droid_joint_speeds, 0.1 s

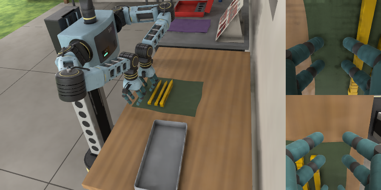R joints 110 57 -115 141 -89 77 81, 309 -164 71, 0 0 -100, -100 -1 0, 24, tips 19 -20 131, 19 20 131, -19 20 131, -19 -20 131. L joints 94 19 -106 120 -94 76 101, 311 5 28, 0 1 -100, 100 0 0, 24, tips 19 20 131, 19 -20 131, -19 -20 131, -19 20 131. Torso joints 675. Base. Camera 730 -938 797, -34 70 -62, 93 35 -11

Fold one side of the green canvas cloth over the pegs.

[0.00, 0.00, 0.00, 0.00, 0.00, 0.00, 0.00, 0.79, 0.000, 0.000, 0.000, 0.000, 0.000, 0.000, 0.000, 0.000, 0.000, 0.000, 0.000, 0.000, -0.01, 0.02, 0.01, -0.15, 0.03, 0.00, -0.18, 0.78, 0.000, 0.000, 0.000, 0.000, 0.000, 0.000, 0.000, 0.000, 0.000, 0.000, 0.000, 0.000, 0.000, 0.000, 0.000, 0.00]
